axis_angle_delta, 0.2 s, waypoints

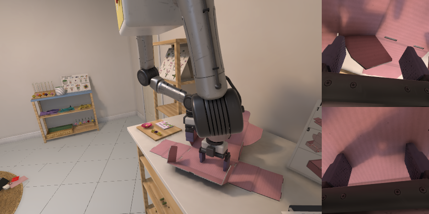R 226 -86 815, 0 0 -100, 58 -81 0, 94. L 209 81 874, -1 -1 -100, -70 -72 2, 94. Base. Camera -136 -646 1293, 23 92 -31, 96 -27 -7

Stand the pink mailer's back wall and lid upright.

right position: 0.0 -0.2 -0.9; rotation: 0.59 0.80 0.01 0.2; gripper: 9.4
left position: -1.4 -1.5 1.2; rotation: -0.17 0.24 0.95 4.7
base: 0.0 0.0 0.0
